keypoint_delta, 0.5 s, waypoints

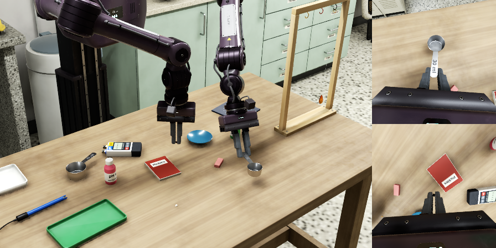R -24 832 1349, 0 100 1, -100 0 6, 5. L 180 861 1320, 17 87 -47, -94 0 -34, 16. Base. Camera 922, 0 50 87, 100 -1 0

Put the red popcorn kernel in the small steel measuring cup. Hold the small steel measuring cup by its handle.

R580501417506500497497500503 L457501505441499510431499476 B500500500
